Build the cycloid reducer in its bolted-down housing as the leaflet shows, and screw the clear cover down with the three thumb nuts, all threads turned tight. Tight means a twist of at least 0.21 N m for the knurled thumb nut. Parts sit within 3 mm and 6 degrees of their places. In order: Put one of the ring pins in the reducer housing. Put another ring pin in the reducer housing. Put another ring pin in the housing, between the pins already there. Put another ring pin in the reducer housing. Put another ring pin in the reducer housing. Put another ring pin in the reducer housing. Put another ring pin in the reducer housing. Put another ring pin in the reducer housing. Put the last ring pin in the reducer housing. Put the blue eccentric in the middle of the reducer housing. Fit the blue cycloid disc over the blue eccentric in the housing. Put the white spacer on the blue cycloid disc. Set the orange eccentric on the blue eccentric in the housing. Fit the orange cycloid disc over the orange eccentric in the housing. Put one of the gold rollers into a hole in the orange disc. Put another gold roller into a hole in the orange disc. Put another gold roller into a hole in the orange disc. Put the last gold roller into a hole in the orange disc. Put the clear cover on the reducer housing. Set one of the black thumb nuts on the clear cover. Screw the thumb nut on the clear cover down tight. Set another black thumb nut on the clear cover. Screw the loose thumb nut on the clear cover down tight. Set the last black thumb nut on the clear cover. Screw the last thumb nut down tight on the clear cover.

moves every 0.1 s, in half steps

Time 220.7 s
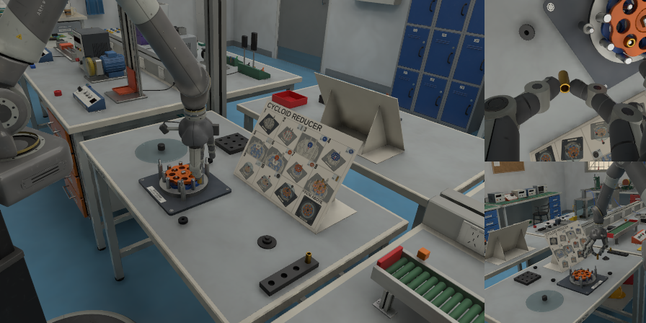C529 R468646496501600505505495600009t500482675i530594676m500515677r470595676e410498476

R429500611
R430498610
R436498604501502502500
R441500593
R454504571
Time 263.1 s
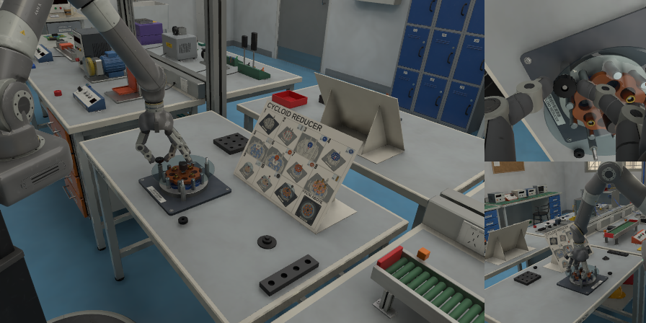C529 R431659537500600500597500523029t500472676i530601674m500525677r470599675e377510515

hold
hold
Ri500509494m500501500r500509494
R500500500500482500500t500499500i500515490r500516489
R500500500500450500500i500516489m500501500r500517488
R500500500500420500500i500513491r500515489
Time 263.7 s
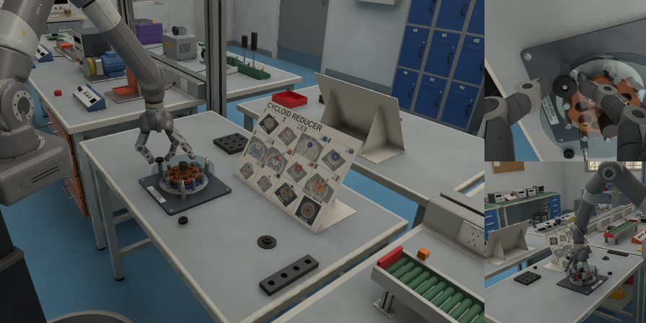C529 R431659537500600500592500540033t500471676i530614666m500527678r470612666e379509513

R500500500500400500500i500510492r500511492e531488478
R500500500500392500500i500507494r500508494
R498500501500390500500
R500500500500388500500
R500498500500388500500
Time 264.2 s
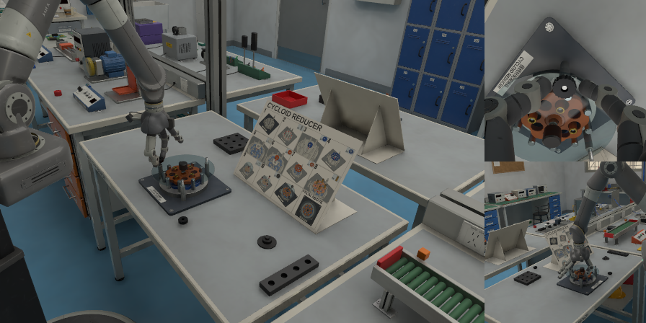C529 R431659537500600500514500599033t500470676i530624658m500527678r470624657e389506506

R500498500500390500500
R499500498500390500500
R500500500500390500500e531496478
R500500500500390500500
R499500498500390500500t500504500m500496500
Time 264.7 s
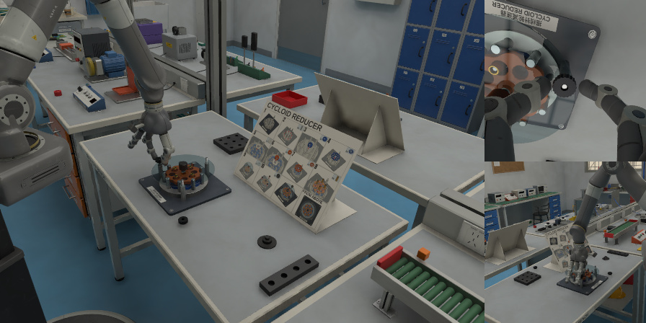C529 R430659537501600500419501559034t500470676i530624657m500527678r470624657e399504499

R499500498500390500500
R500500500500398500500t500501500m500499500
R500500500500412500500t500505499i500498501m500494498r500498501
Rt500509497i500495505m500488496r500495505
R500500500500522500500t500511496i500491507m500484494r500493506e490500507
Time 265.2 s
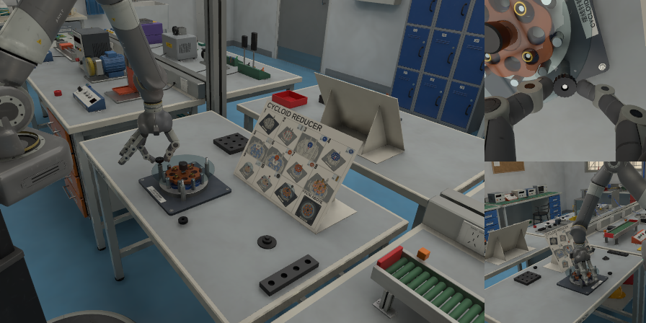C529 R431659537501600500402501481026t500474675i530621661m500523677r470622659e406504493

R500500500500574500500i500492507m500485495r500492506
R500500500500600500500t500510497i500492506m500485495r500492506
R500500500500610500500i500492505r500492506e465500527
R500500500500612500500i500492505r500492505
R500500500500612500500i500493505r500492505
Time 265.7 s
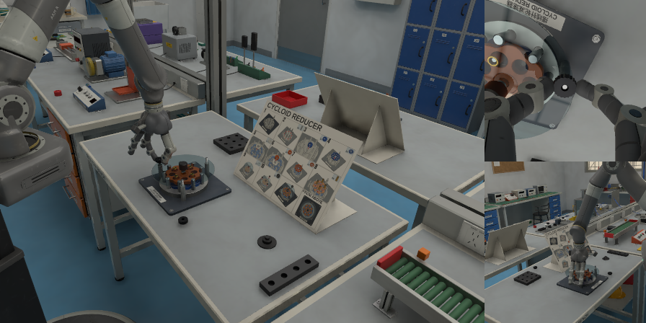C529 R431659537501600500424501565024t500475675i530608670m500522677r470610668e398504499

R500500500500612500500i500492505r500492505
R500500500500610500500i500495503r500492505e462506529
R500500500500610500500i500501499
R500500500500612500500i500501499r500496502
R500500500500612500500i500499500m500486496r500499500
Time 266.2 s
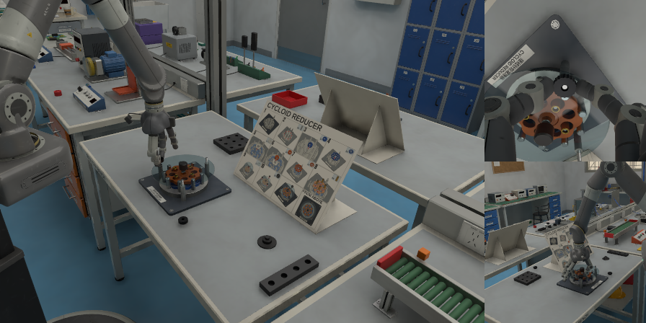C529 R431659537500600500522500598024t500475675i530603673m500522677r470600675e389506507

R498500501500610500500
R498500501500610500500i500496502r500498500e456516531
R500500500500602500500t500505499i500499500m500493498r500499501
R500500500500588500500t500500499i500502499m500500499r500501500
Rt500499500m500501500r500501500
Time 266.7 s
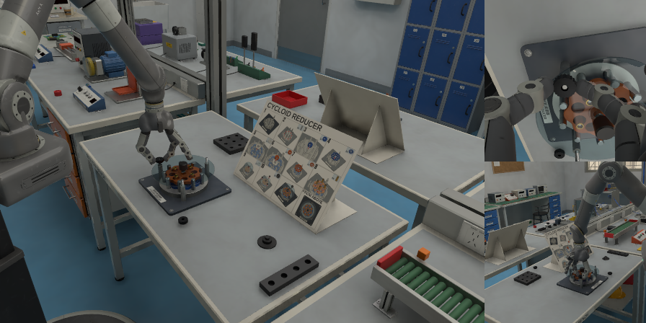C529 R431659536500600500594500535026t500474675i530600674m500523677r470599675e378509514

R500500503500478500500t500498500i500502499m500502500
R501500502500426500500t500498500
R502500499500400500500
R502500499500390500500
R500500500500388500500
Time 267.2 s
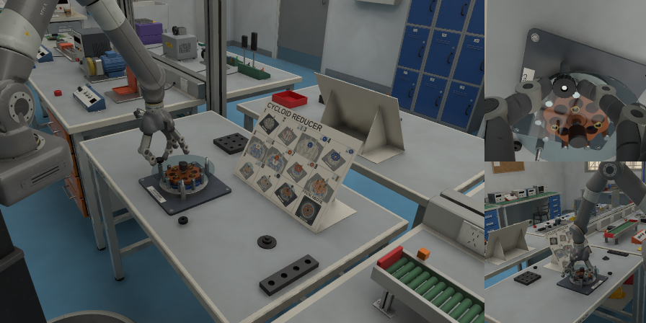C529 R431659537500600500554500584030t500472675i530602673m500525677r470599675e385507509

R498500501500390500500i500508496m500501500r500508495
R500500500500390500500e530492477
R499498498500388500500i500505497m500501500r500507496
R499500498500388500500i500501499
R500500500500390500500i500504496m500501500r500506496
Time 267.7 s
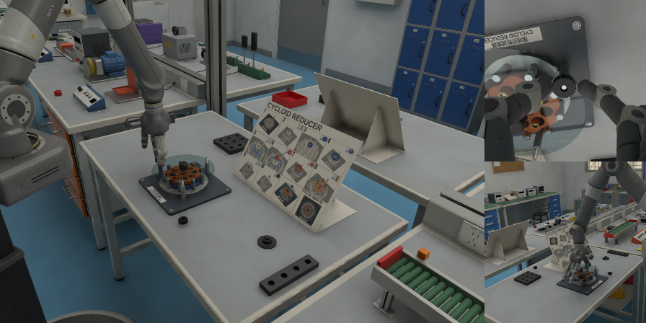C529 R430659537500600500451500587031t500471675i530609669m500526677r470607670e395505502

R500500500500390500500t500499500i500508494r500508494
R499500498500390500500i500515488r500516487
R499500498500390500500t500503500i500510492m500495499r500511491e530498477
R500500500500398500500t500502501i500508494m500498501r500509493
R500500500500410500500t500502500i500503498m500497500
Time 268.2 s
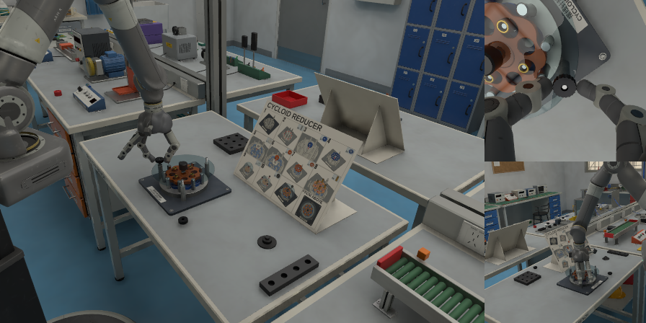C529 R430659537501600500400501502028t500472675i530623659m500524677r470622658e404504495

R500500497500438500500t500507498i500496503m500491497r500498502
R500500497500474500500t500511496i500493506m500484494r500493506
R500500500t500511496i500490508m500484494r500493506
Ri500494505r500492506
Rt500510497i500495503m500485495r500492506
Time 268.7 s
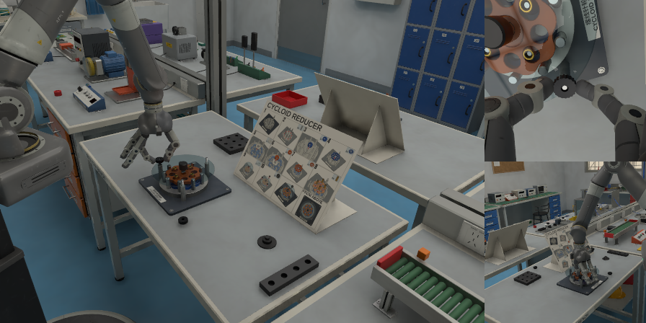C529 R430659536501600500404501473024t500474675i530612668m500522677r470617663e407504493

R500498500500518500500i500497502r500492506
R500498500500550500500i500497502r500492505
R498498501500578500500i500494503r500492505
R498498501500598500500i500496502r500492505e467498526
R501500502500610500500i500497502r500492505
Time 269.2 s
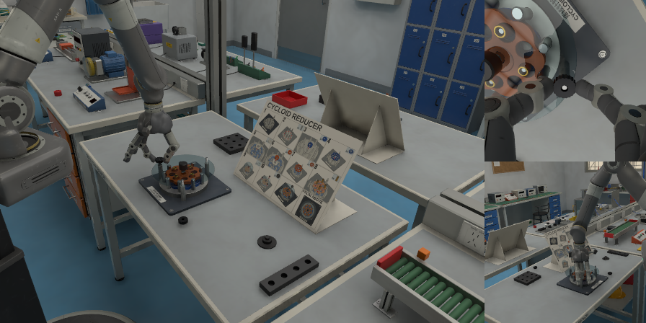C529 R430659537500600500404500528024t500474675i530604672m500522677r470605672e402504497

R501500502500612500500i500495503r500493504
R500498500500612500500
R500498500500610500500t500509497i500498501m500487496
R501498502500610500500i500499500e459506529
R501498502500610500500r500499500
